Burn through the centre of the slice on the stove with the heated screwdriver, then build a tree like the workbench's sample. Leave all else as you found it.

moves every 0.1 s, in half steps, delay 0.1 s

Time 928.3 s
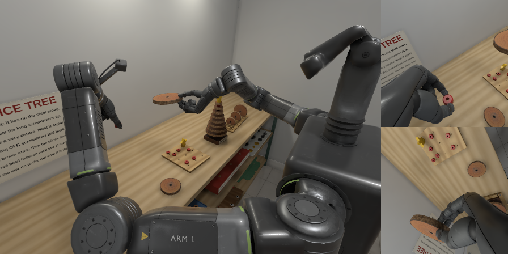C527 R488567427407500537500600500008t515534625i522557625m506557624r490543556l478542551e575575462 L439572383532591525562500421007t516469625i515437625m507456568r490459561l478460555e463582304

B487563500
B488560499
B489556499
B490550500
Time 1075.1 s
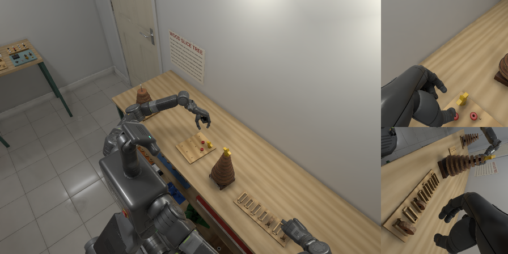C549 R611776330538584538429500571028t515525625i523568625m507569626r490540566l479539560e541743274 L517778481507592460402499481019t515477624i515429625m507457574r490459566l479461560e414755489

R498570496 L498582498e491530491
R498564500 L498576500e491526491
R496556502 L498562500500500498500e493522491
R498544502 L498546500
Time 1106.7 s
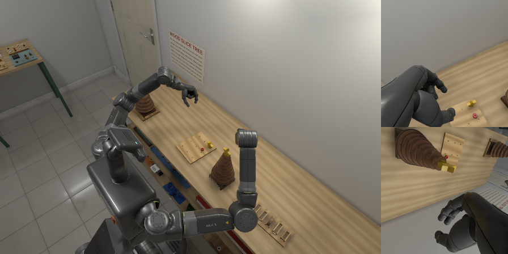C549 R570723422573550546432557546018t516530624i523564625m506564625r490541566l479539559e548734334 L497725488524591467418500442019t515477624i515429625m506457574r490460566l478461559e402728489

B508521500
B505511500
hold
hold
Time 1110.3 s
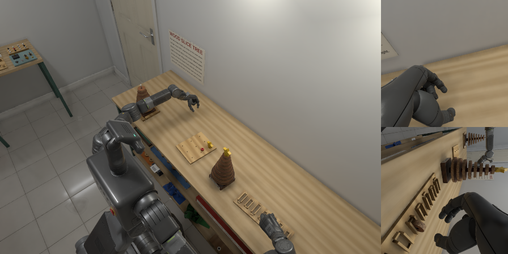C549 R594789344550572549430500571028t515525624i523569625m506569625r490541566l479539559e520755273 L504792540531591474436500423019t515477624i515429625m506457574r490460566l478461559e408752490

R498546500 L496548500
R498524500 L498526500
L498506500
hold
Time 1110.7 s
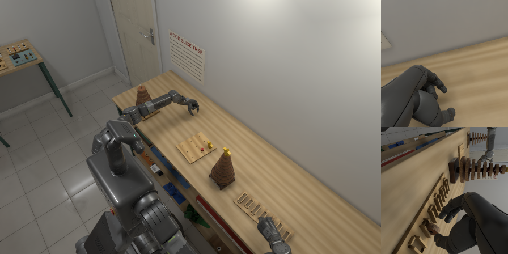C549 R594797344550572549430500571028t515525624i523569625m506569625r490541566l479539559e520759274 L504801540531591474436500423019t515477624i515429625m506457574r490460566l478461559e409757489

hold
hold
hold
hold
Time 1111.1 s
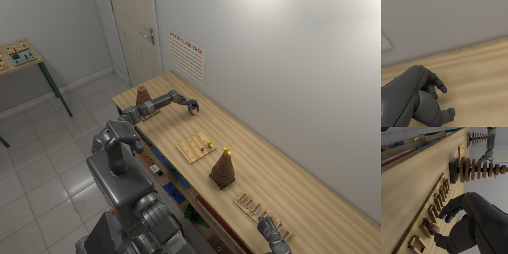C549 R594797344550572549430500571028t515525624i523569625m506569625r490541566l479539559e520759274 L504801540531591474436500423019t515477624i515429625m506457574r490460566l478461559e409757489

R498496502 L498498502
hold
hold
hold
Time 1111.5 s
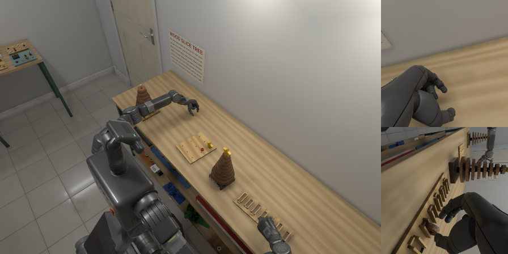C549 R594797344550572549430500571028t515525624i523569625m506569625r490541566l479539559e520759275 L504801540531591474436500423019t515477624i515429625m506457574r490460566l478461559e409757489

L492494497
L489492495
L485494494
L487496494
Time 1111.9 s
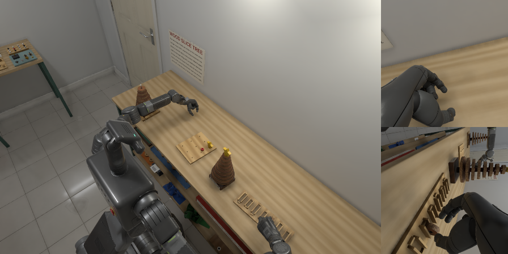C549 R594797344550572549430500571028t515525624i523569625m506569625r490541566l479539559e520759275 L503800539531591474436500423019t515477624i515429625m506457574r490460566l478461559e407757489

hold
L496498500
hold
hold
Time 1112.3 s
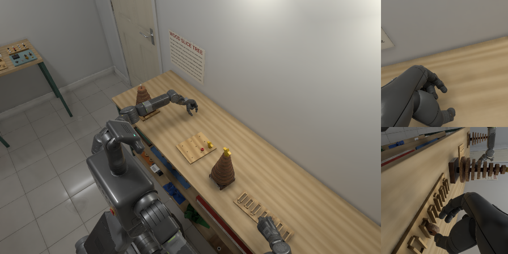C549 R594797344550572549430500571028t515525624i523569625m506569625r490541566l479539559e520759275 L502800539531591474436500423019t515477624i515429625m506457574r490460566l478461559e405757489

L496496500
L496494500
L496496500
L496500502
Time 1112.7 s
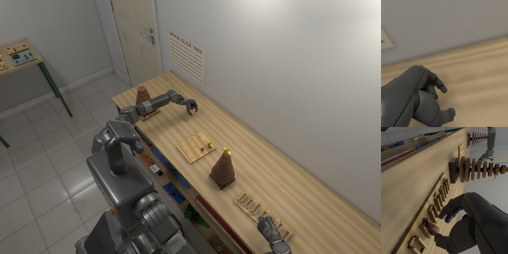C549 R594797344550572549430500571028t515525624i523569625m506569625r490541566l479539559e520759275 L502800539531591474436500423019t515477624i515429625m506457574r490460566l478461559e405757490

hold
L496498500
hold
hold
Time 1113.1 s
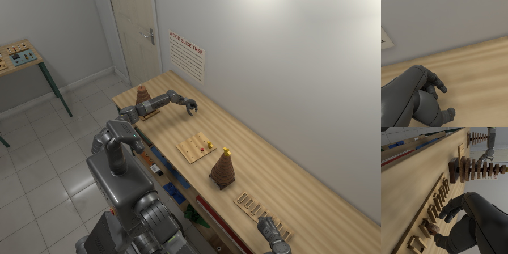C549 R594797344550572549430500571028t515525624i523569625m506569625r490541566l479539559e520759275 L501800539531591474436500423019t515477624i515429625m506457574r490460566l478461559e405757490

hold
L496498500498500500500
L496500500
hold
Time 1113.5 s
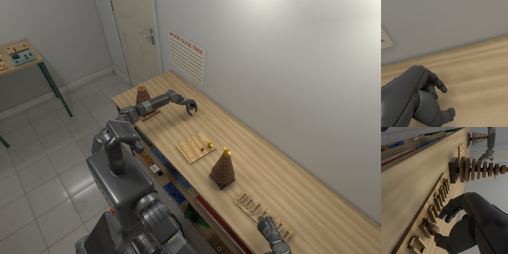C549 R594797344550572549430500571028t515525624i523569625m506569625r490541566l479539559e520759275 L501800539531591474436500423019t515477624i515429625m506457574r490460566l478461559e405757490

L496500500
hold
hold
hold
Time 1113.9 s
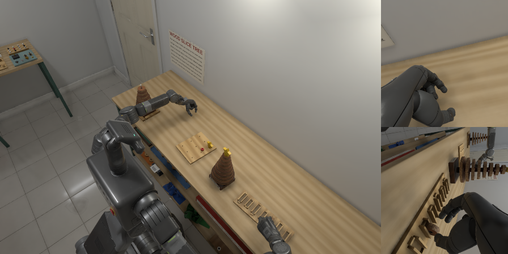C549 R594797344550572549430500571028t515525624i523569625m506569625r490541566l479539559e520759275 L501800539531591474436499423019t515477624i515429625m506457574r490460566l478461559e405757490

hold
L496496500
L494496497502500500500
L492498497
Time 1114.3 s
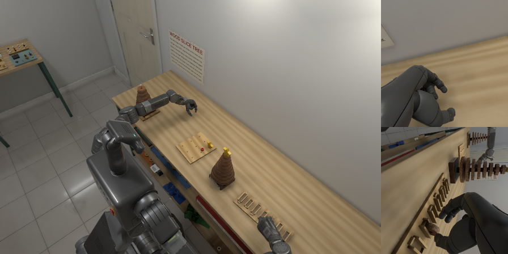C549 R594797344550572549430500571028t515525624i523569625m506569625r490541566l479539559e520759275 L501800539531591474436500423019t515477624i515429625m506457574r490460566l478461559e404757490

L494500497
hold
hold
R503508512 L498472500500502498500
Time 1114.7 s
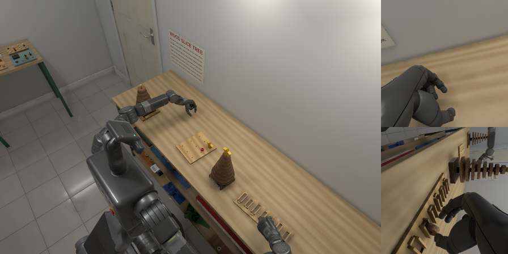C549 R594797344550572549430500571028t515525624i523569625m506569625r490541566l479539559e520759275 L500800538531592474436500423019t515477624i515429625m506457574r490460566l478461559e403757490

R509518523 L498444500500504498500
R513522528 L498418500500504500500
R515522524 L498408496500506500500e499458512
R512518520 L498400486500506500500e494456513
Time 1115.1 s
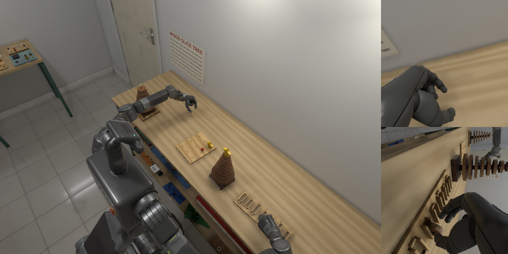C549 R596801349549572549430500571028t515525624i523569625m506569625r490541566l479539559e522762278 L500788538531591474435500424019t515477624i515429625m506457574r490460566l478461559e403754491

R509512511t500502500i500497500m500498500 L495400473500508500500e491460511
R504508504t500504500i500495500m500496500 L493406457500510500500
Rt500504500 L490408444500510500500
R498500500t500504500i500495500m500496500 L492416435498510500500
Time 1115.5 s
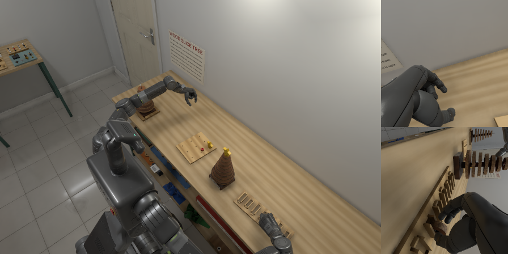C549 R598804351550572549430500571021t515529624i523564625m506565625r490541566l479539559e523765283 L499766530529592472430501429019t515477624i515429625m506457574r490460566l478461559e399744494

Rt500503500i500495500m500496500 L492414431498510500500
Rt500503500i500495500m500496500 L492416429498510500500
Rt500503500i500495500m500496500 L490416428500510500500
Rt500503500i500495500m500496500 L490418428500510500500
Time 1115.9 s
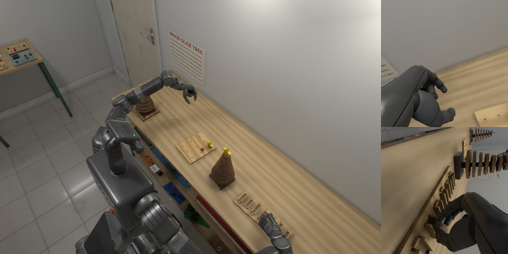C549 R598804351550572549430500571013t515532624i524559626m506561625r490541566l479539559e524765283 L498748515527591470425501434019t515477624i515429625m506457574r490460566l478461559e397739494

Rt500504500i500500499m500496500 L490418430500510500500e504464502
Rt500499500i500501499m500496500 L492418431498510500500e510464501
Rt500503499i500496499m500499499 L492424435498510500500e510462501
Rt501509497i499492499m500497498r500500498l500500498 L495436443500508500500e516472500
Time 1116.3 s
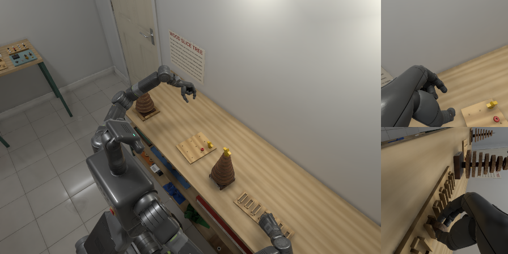C549 R598804351550572549430500571011t515532625i524559625m506558626r490541566l479539559e524765283 L496734502525591468421501439019t515477624i515429625m506457574r490460566l478461559e398733495

Rt501516495i499490498m500496497r500500497l501500497 L493450457500506500500e514476500
Rt502516495i498491497m500494497 L495470475
Ri498491496m500493497r500500497l501501497
Rr499500497
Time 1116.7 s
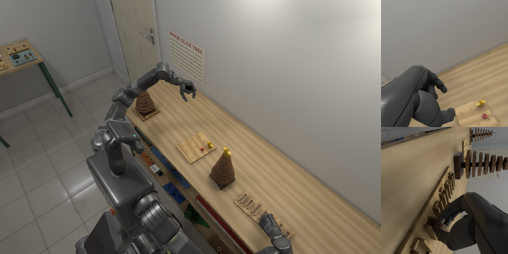C549 R598804351550572549430500571008t515534624i524557626m507558625r491541563l479539556e524765283 L496725494524591467419500441019t515477624i515429625m506457574r490460566l478461559e400728495

Rl500500498 L498498502
R498496502i498491497r500500497l500500498
R498488500
R498480500r500501497l500501498
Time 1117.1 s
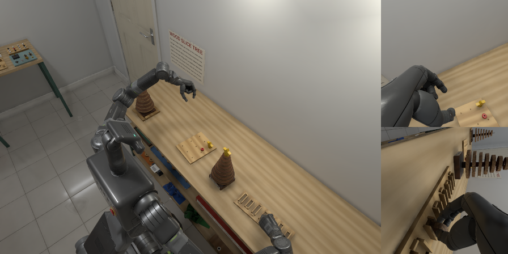C549 R598804351550572549430500571008t515534624i524557625m507558625r490540560l479540554e524765283 L496725494524591467419500442019t515477624i515429625m506457574r490460566l478461559e400728495

R498464500
R498448502
R498428502r500501498l500501499
R498410500
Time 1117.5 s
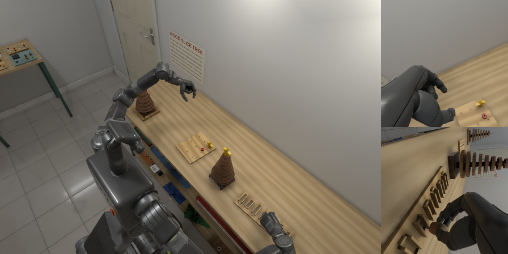C549 R599796351550572549430500571008t515534624i524557626m507558625r490541558l478541552e524763282 L496725494524591467419500442019t515477624i515429625m506457574r490460566l478461559e400728495

R498394500e513454489
R496390500e517452494
R496386502e516458500
R498384502e519462508
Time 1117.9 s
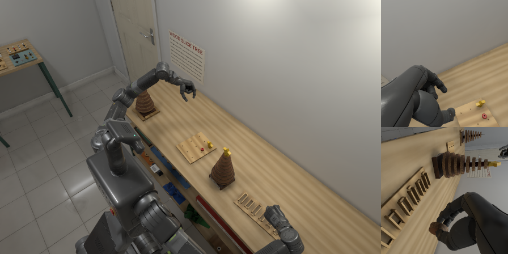C549 R598771351550572549430500571008t515534624i524557626m507558625r490542556l478541551e527752280 L496725494524591467419500442019t515477624i515429625m506457574r490460566l478461559e400728495

R498386500e522466515
R498384500e525470523
R496384502e530470532
R496388502
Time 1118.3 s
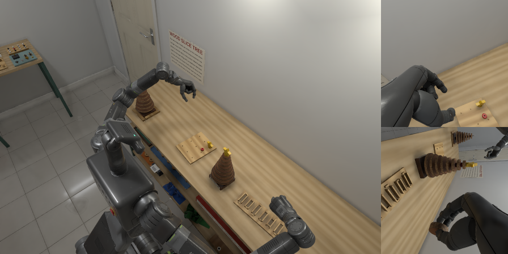C549 R599751351550572549430500571008t515534624i524557626m507558625r490542556l478541551e531747282 L496725494524591467419500442019t515477624i515429625m506457574r490460566l478461559e400728495

R493392505500498498500
R490402513499496494500
R479422528495494487500
R469446543494490479500
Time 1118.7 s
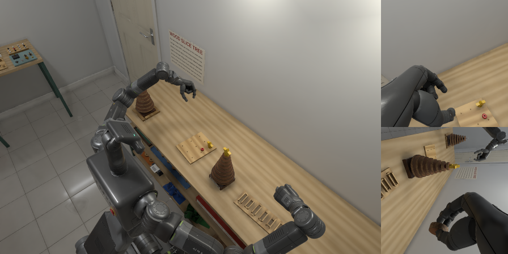C549 R597728354551571549428504569008t515534624i524557626m507558625r490542556l478541551e539739293 L496725494524591467419500442019t515477624i515429625m506457574r490460566l478461559e400728495

R457470557493486473500
R452486567492484469500t503515495m499494498r499501499l500500499
R449496571490484467500
R449496573490482465500
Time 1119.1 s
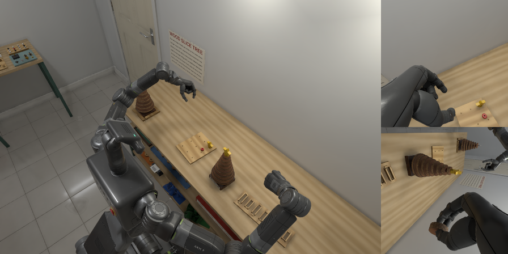C549 R589724365559563550424522562008t515534624i524557626m506558625r490543556l478541551e540740295 L496725494524591467419500442019t515477624i515429625m506457574r490460566l478461559e400728495

R447496572490482465500e508502519
R449494571492482465500
R449494571492482467500
R449496571490482467500
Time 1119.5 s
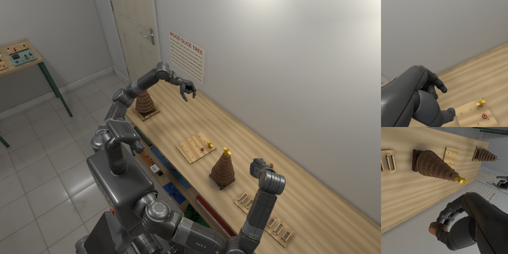C549 R578723383568549555427548548008t515534624i524557626m506558625r489543556l478541551e542741301 L496725494524591467419500442019t515477624i515429625m506457574r490460566l478461559e400728495

R449496571490482467500
R449496571490482467500
R452494569490484467500
R452494569492484465500
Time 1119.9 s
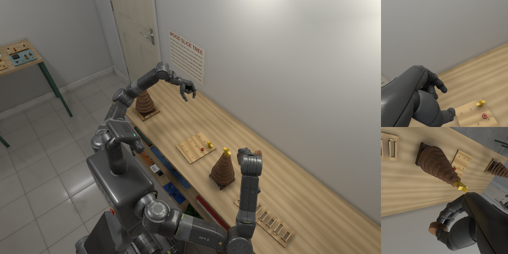C549 R570723396571538559434566536008t515534624i524557626m506558625r489543556l478541551e544741309 L496725494524591467419500442019t515477624i515429625m506457574r490460566l478461559e400728495

R450496569492482465500
R452496569490482467500
R452496569490482467500
R451496571490482467500
